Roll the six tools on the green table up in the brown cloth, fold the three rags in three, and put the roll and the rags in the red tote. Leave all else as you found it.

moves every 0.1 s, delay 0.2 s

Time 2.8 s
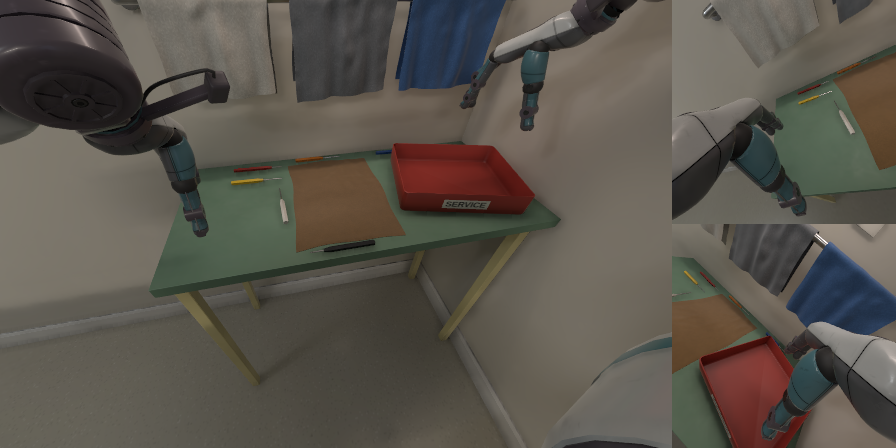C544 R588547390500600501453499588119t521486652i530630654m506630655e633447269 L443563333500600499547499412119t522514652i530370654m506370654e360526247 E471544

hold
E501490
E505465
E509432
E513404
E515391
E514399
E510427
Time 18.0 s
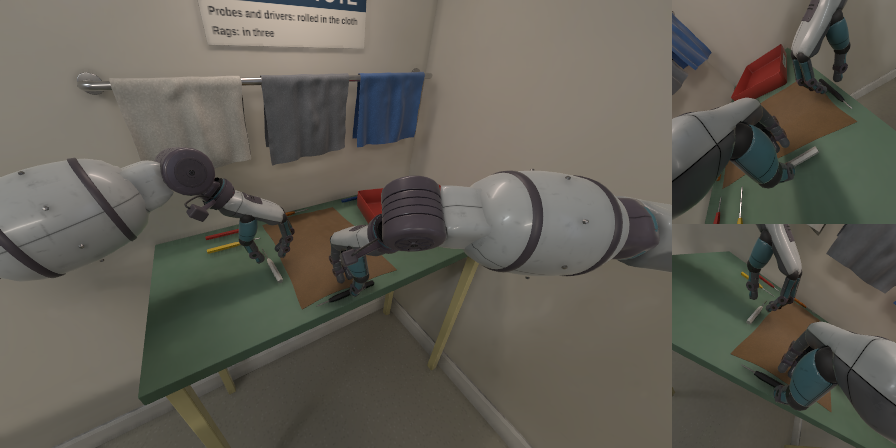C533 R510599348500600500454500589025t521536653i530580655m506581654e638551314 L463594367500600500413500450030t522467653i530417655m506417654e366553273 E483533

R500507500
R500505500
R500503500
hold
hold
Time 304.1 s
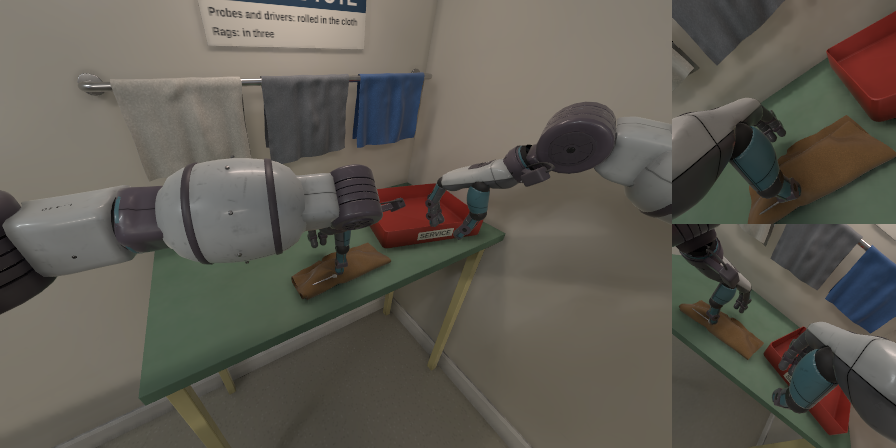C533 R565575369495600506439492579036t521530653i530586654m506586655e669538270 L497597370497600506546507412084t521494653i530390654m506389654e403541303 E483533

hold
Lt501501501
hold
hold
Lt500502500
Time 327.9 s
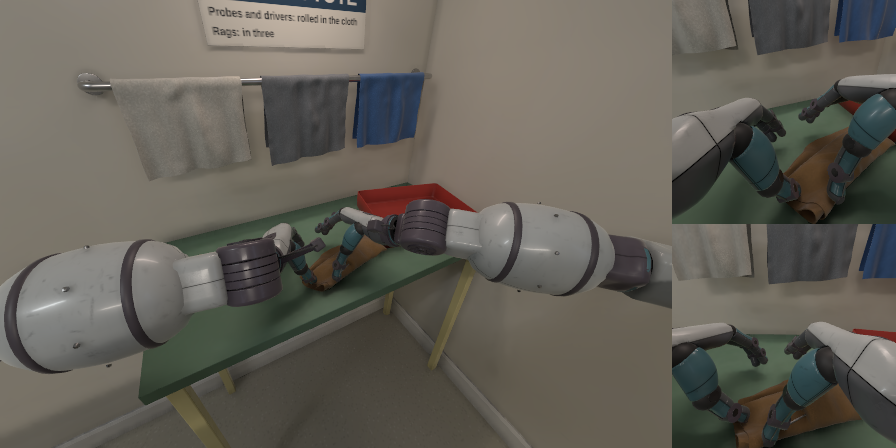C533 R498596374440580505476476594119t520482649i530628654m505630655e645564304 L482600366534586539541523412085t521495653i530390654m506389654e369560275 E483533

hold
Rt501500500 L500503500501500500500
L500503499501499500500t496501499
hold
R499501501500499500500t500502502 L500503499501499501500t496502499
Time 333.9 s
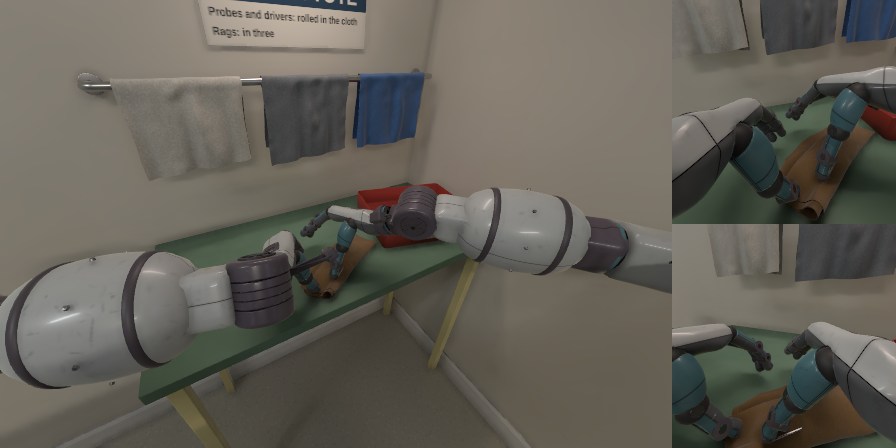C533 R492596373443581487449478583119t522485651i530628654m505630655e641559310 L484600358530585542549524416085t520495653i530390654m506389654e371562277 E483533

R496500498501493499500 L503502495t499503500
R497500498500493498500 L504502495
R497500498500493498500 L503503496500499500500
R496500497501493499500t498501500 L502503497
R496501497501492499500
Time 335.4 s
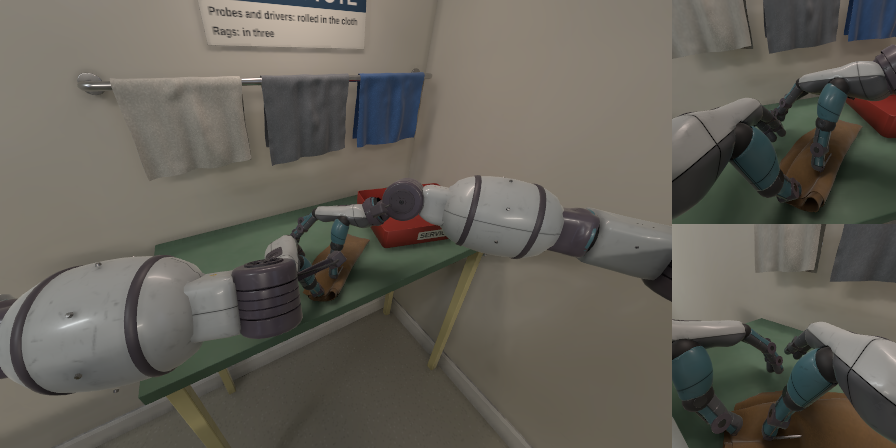C533 R489596370453584474428480566119t521487651i530628654m505630655e635559315 L485600356529586542552523418084t522494653i530390654m506389654e373563279 E483533

Rt499496498
Rt499496498
hold
hold
Rt500499500 Lt497503500
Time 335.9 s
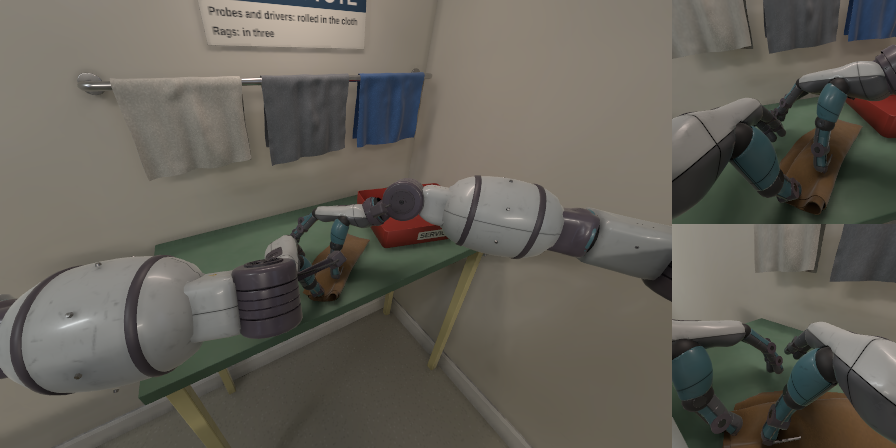C533 R489596370453584475428479566119t521482649i530628654m505630655e635559315 L485600356529586542552523418084t522494653i530390654m506389654e373563279 E483533

hold
hold
hold
hold
R500501501t500501500
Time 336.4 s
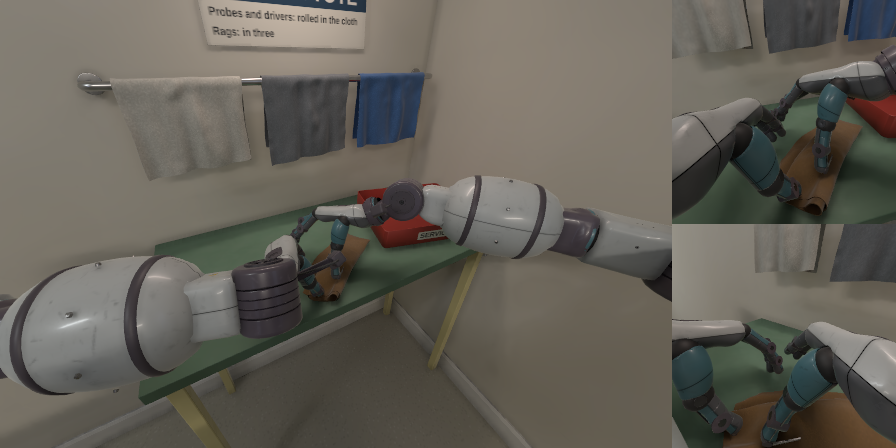C533 R489596370453584475428479566119t521481649i530628654m505630655e635559315 L485600356529586542552523418084t522494653i530390654m506389654e373563279 E483533

R501501502
hold
R501500502
R500501503
R500501503t500501501 Lt497504499
R500501503t500502502
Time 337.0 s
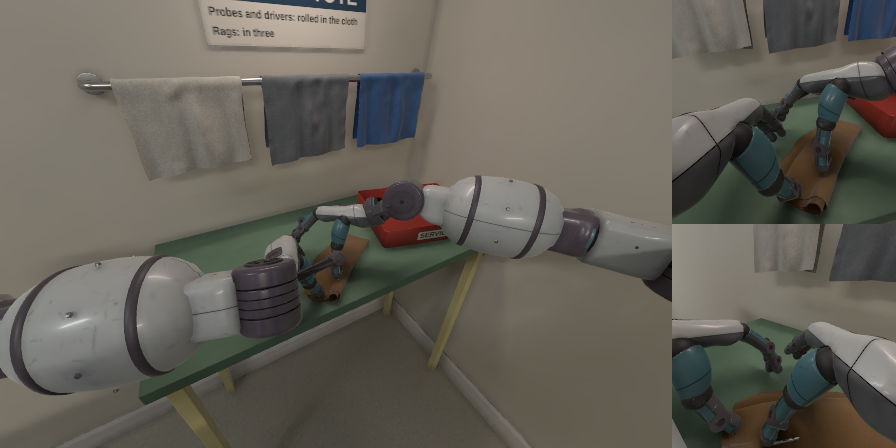C533 R489597371453584475428479566119t521482649i530628654m505630655e635559315 L485600356529586542552523418084t522494653i530390654m506389654e373563279 E483533

Rt500504502
R501501502t500504502 Lt496504500
R501501503t500504501
hold
R500502503t498502500
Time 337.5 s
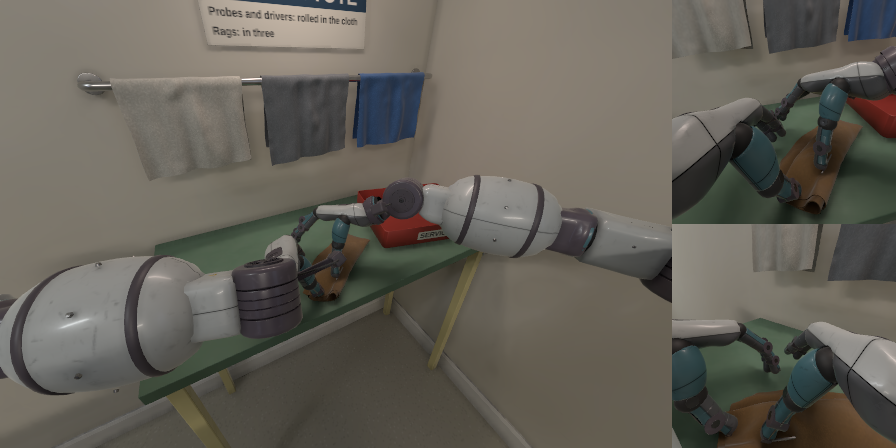C533 R490597372453584474428480566119t522485651i530628654m505630655e635559316 L485600356529586542552523418085t522494653i530390654m506389654e373563279 E483533

R500502503t498500500
R500501503t498498499
Rt498496498
R500501502t496497498 Lt496504499
hold
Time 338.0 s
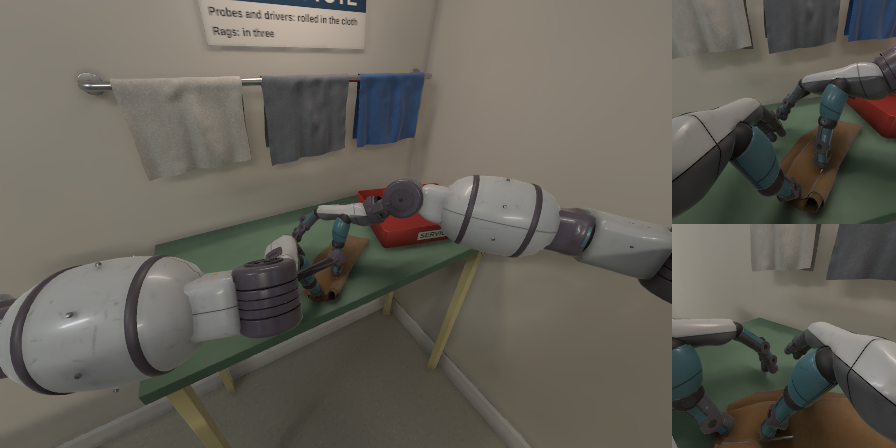C533 R490597373453584474428480566119t523484650i530628654m505630655e634560316 L485600356529586542552523418084t522494654i530390654m506389654e373563279 E483533

hold
hold
hold
hold
hold
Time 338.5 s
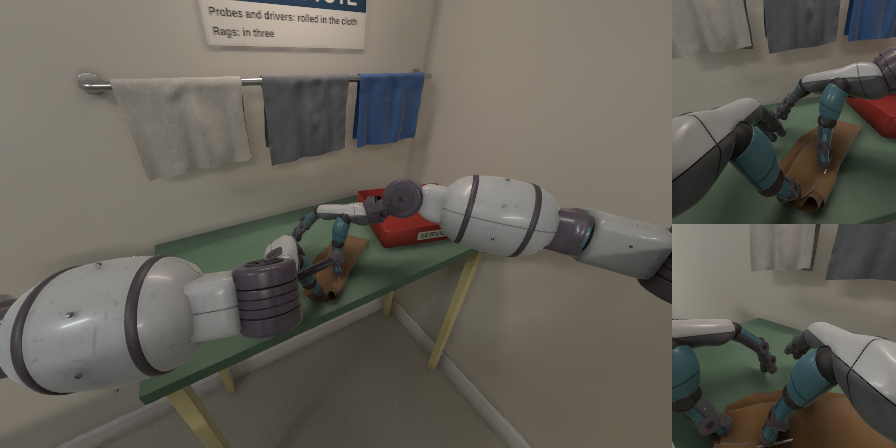C533 R490597373453584474428480566119t521481649i530628654m505630655e634560316 L485600356529586543552523418085t521495653i530390654m506389654e373563279 E483533

R501501501t497500500
hold
R501501502 Lt496505499
R502501503t497501500
R502501503e501496500
R502501503t498501500e501496500
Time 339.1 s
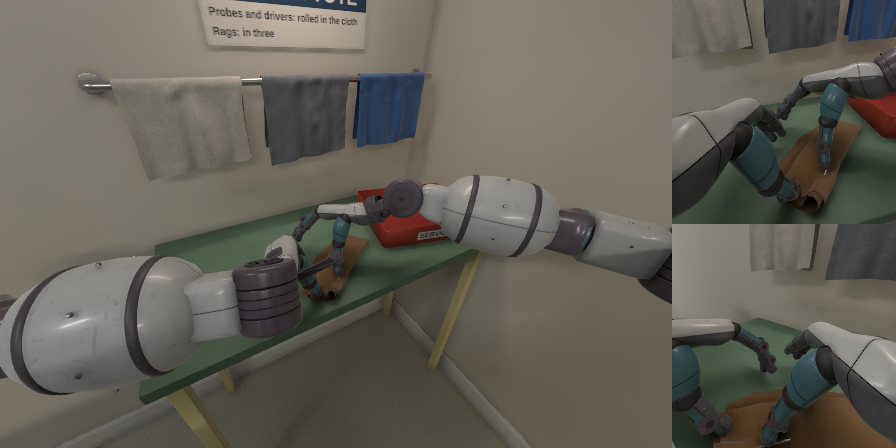C533 R490597373453584474428480566119t521481649i530628654m505630655e634560316 L485600356529586543552523418085t521495653i530390654m506389654e373563279 E483533

R502501504501500500500e500499500
R503502503 Lt496504499
R503501503
R502501503
R502501504 Lt496503500
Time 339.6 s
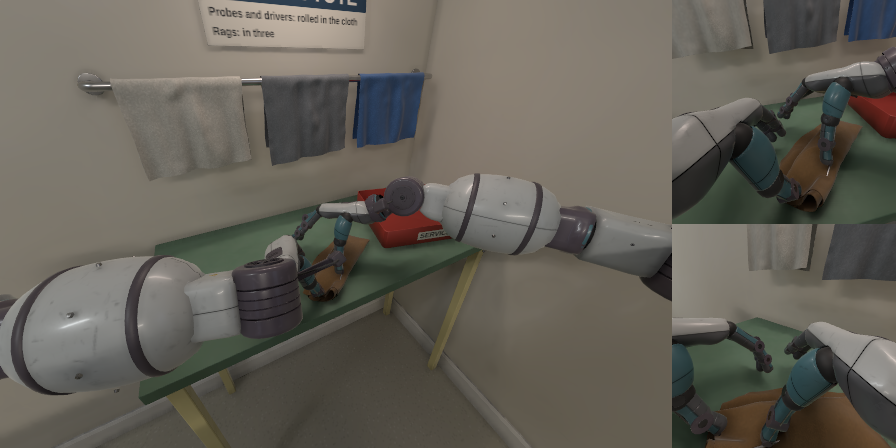C533 R491597375453585475428480566119t521481649i530628654m505630655e635559316 L485600356529586543552523418085t521495653i530390654m506389654e373563279 E483533

R502501504
R502501504t497500500 L501502499
R502501503 L500500499
L500497499
R501501501t496500499 L499494498e498493500
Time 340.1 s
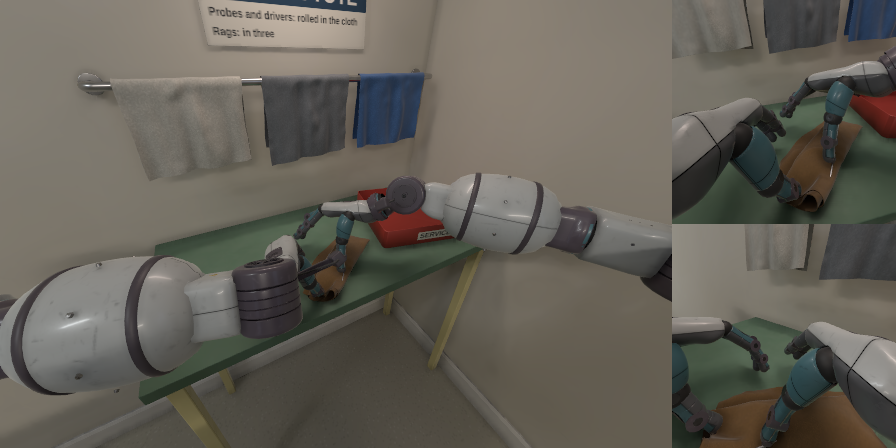C533 R492597376453585475428480566119t522481649i530628654m505630655e635559316 L485600356529586543552523418085t521495653i530390654m506389654e373563279 E483533

L498491497t498501500
L497488497t502499500
L497488498t503498500
L498488498t503498500
L498489498
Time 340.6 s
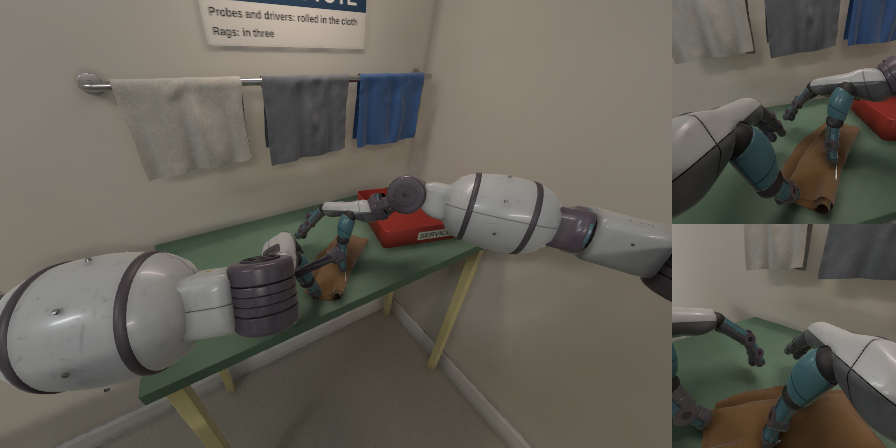C533 R493597377453585475428480566119t520481648i530628654m505630655e635559315 L484596354529586543551524418087t519497653i530390654m506389654e372560278 E483533

Rt499500500 L498491498
L499494499e498493500
L499496499
Rt499500500
hold
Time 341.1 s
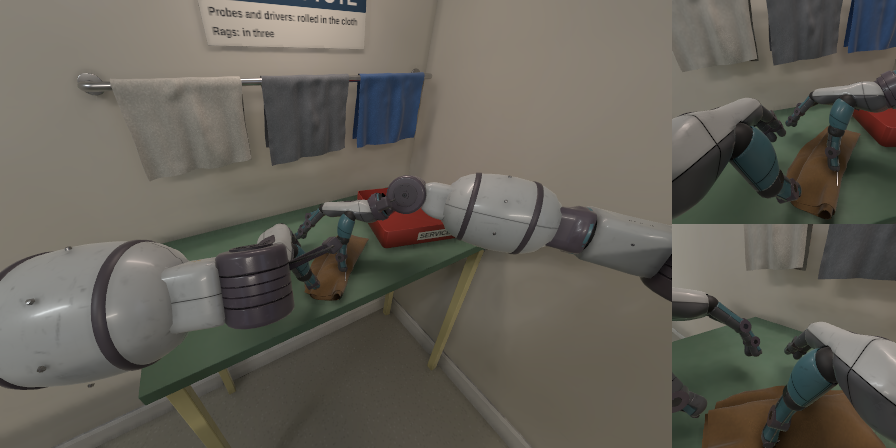C533 R493597377453585475428480566119t520481648i530628654m505630655e635559315 L483591353529586543551524418085t521495653i530390654m506389654e371557278 E483533

hold
R500499501
R501497501t500501500
R503494501500499500500
R505492501500499499500t501503502
